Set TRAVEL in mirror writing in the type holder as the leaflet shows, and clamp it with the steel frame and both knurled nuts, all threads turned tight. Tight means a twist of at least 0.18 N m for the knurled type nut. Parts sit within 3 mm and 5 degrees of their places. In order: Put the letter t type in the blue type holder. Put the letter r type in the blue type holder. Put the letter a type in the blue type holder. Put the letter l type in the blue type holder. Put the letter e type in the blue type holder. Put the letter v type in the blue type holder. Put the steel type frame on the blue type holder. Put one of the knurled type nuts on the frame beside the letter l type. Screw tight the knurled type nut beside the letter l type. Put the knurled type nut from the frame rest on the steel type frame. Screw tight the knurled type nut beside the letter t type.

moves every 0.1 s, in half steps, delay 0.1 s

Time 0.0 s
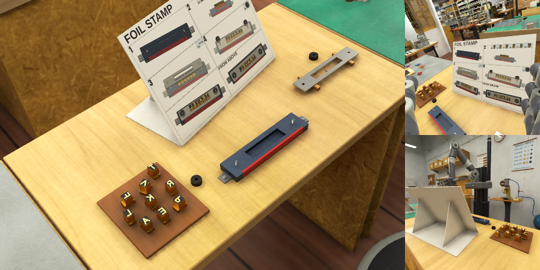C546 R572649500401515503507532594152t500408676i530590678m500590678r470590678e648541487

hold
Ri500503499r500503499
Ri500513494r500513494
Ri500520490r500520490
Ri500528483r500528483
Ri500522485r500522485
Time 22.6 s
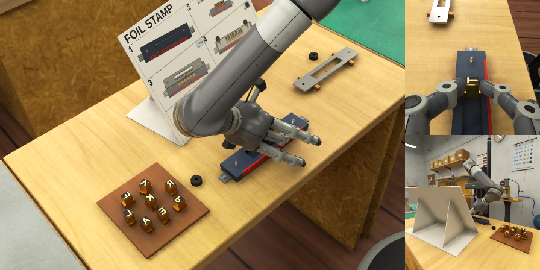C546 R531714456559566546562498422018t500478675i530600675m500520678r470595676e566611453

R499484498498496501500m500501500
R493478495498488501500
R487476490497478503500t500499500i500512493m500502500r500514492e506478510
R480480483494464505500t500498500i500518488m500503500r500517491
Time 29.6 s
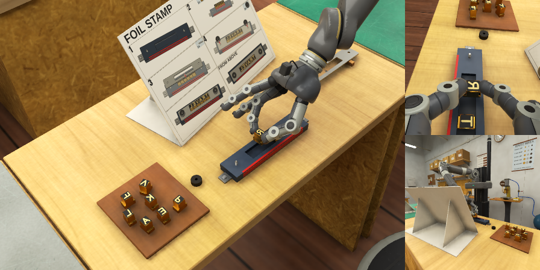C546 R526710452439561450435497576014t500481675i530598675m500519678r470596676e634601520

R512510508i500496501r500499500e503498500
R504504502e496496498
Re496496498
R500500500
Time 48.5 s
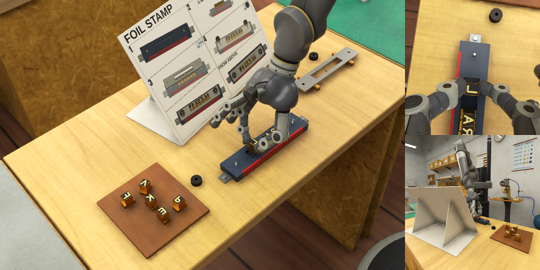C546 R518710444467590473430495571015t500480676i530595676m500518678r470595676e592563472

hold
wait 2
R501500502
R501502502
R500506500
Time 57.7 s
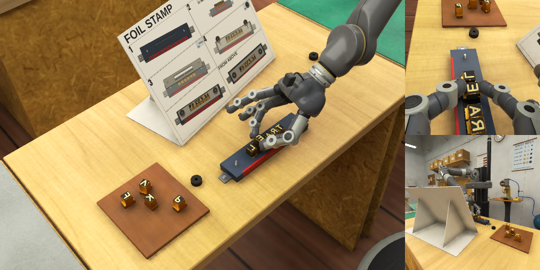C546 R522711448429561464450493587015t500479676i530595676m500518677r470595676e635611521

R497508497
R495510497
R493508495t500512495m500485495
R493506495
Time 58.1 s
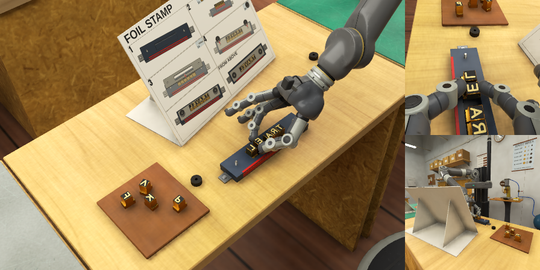C546 R521713447429561464450493586015t500479676i530595676m500518677r470595676e633613521

R496504495
R499502498
hold
hold
Rt500506498m500492498
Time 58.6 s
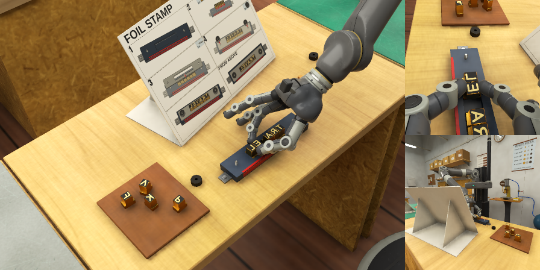C546 R521714447429561464450493587015t500480675i530595676m500518677r470595676e632614521

R500498500t500499500m500499500
R500496500t500498500m500501500
R499494498t500497500m500502500
R499490498t500497500m500503500
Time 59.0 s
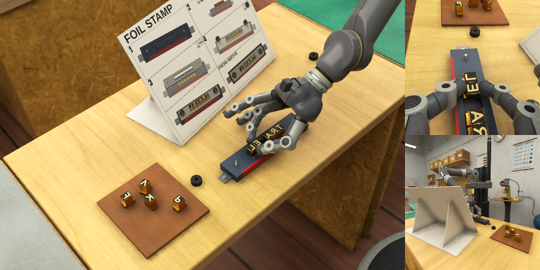C546 R521713447429561464450493587019t500477676i530595676m500520678r470595676e632613521

R499484498t500498500
R492472497502504499500i500512494m500502500r500512494
R479466491502510496500t500499500i500517491m500502500r500517491
R455470478504520489500t500499500i500521487r500517490
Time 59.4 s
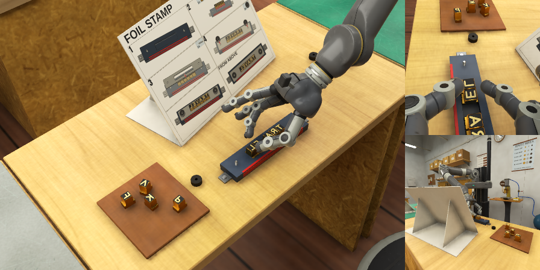C546 R518708446429562467454493588024t500475676i530604672m500522678r470605672e629606519

R432478466505530485500i500516489r500514490
R418488460507536484500i500513490r500511491
R417498461507540484500i500508493r500511491
R417500461506540482500i500505496e379460390
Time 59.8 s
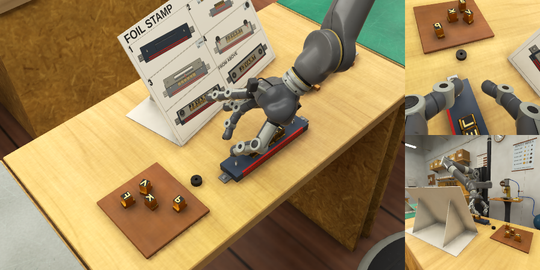C546 R502705439431571487477495597025t500475676i530622660m500523678r470620661e602593503

R415502462504540480500e393468384
R414502461503540482500i500502499
R414500461501540483500
R415500462500538482500e429516395
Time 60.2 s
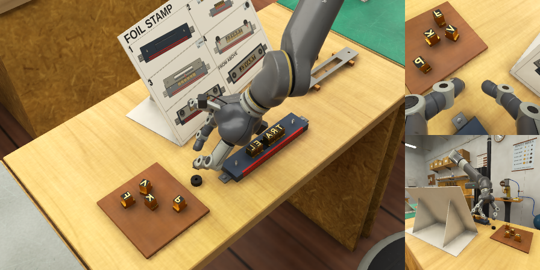C546 R483706431441580507506495600025t500475676i530624658m500523678r470624657e581589478

R415500462500538482500e438540406
R420504465498536483500e445550408
R429502466495532485500e455554417
R436502471495528488500
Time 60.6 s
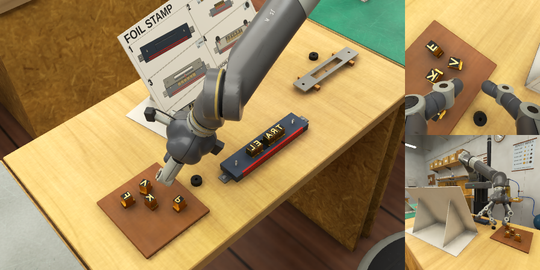C546 R466707423456588519532495595025t500475676i530623658m500523678r470624657e569599458

R448502479498522491500
R461502486498518494500
R478500490497510497500
hold
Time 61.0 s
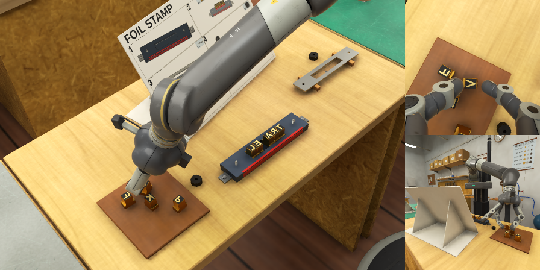C546 R457707420464591522544495590025t500475676i530623658m500523678r470624657e564609446

hold
R500498503501500502500
hold
R500500500
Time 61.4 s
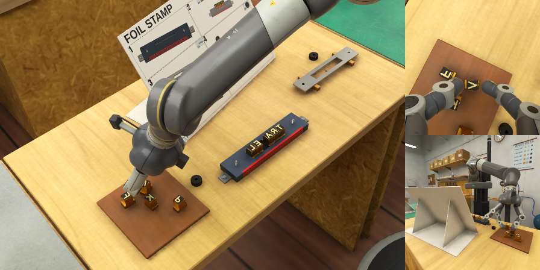C546 R457707420464590523544495590025t500475676i530623658m500523678r470624657e564609445

R501504502
R501508502
R498514501500502500500
R498520501
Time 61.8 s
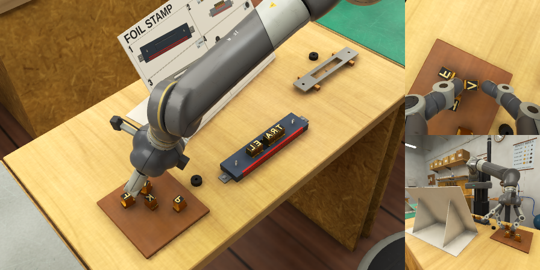C546 R457709420464590523545495589025t500475676i530623658m500523678r470624657e564610445

R501522502
R501520502
R500514500
R500508500
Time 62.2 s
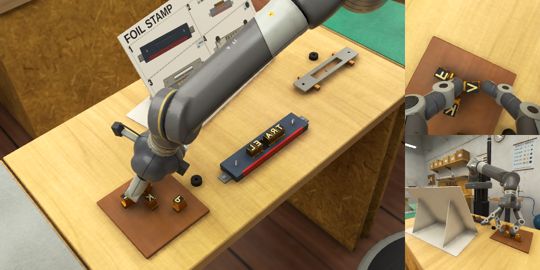C546 R457713420464590523545495589025t500475676i530623658m500523678r470624657e564613444

R500504500
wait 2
Rt500502500m500498500
Rt500505500m500495500
Rm500495500
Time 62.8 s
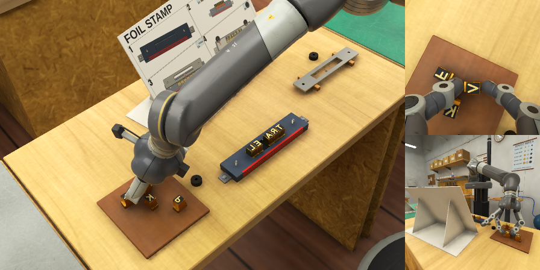C546 R457714420464590523545495589024t500475676i530623658m500523678r470624657e564613444

Rt500502500m500499500
Rt500503499i500501499m500494498r500499501
Rt500507497i500497502m500488495r500494505
Rt500511496i500493506m500482493r500493506
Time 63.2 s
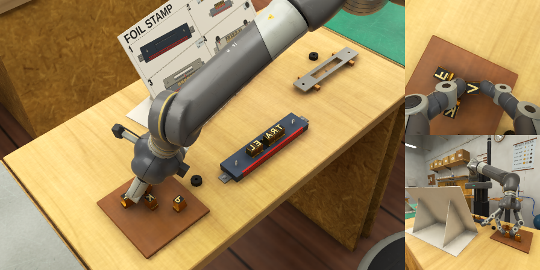C546 R457714420464590523545495589016t500479676i530622660m500518678r470623659e564613444

R503494500i500491507m500484494r500492506
R503486500i500493505r500492506
R510478505503508503500t500511496i500494504r500492506
R522474507504518507500i500493504r500492505
